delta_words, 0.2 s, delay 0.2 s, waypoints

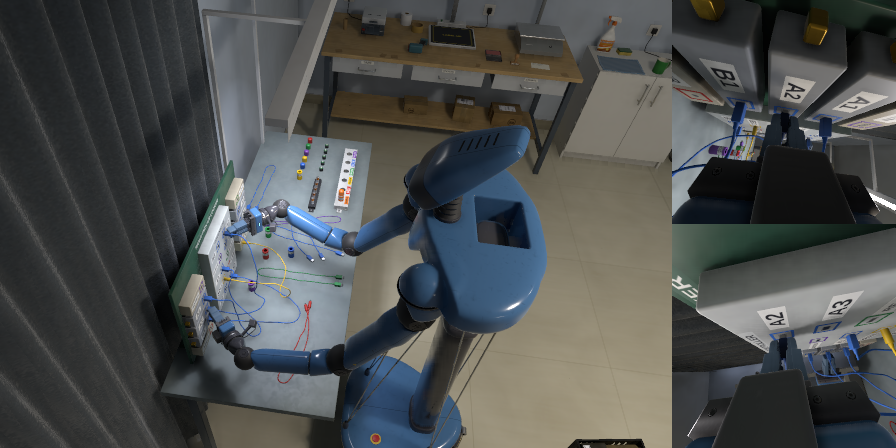R -331 1364 1292, -80 0 -61, 0 100 0, 12. L -367 1490 1017, -61 -1 79, 0 -100 -1, 12. Base. Camera 1686, 3 71 70, 100 -5 0

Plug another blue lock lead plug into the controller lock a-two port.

R left 14 away 2 cw 1 tipleft 1 close 12 L left 15 down 1 away 4 ccw 1 close 12 B501500500
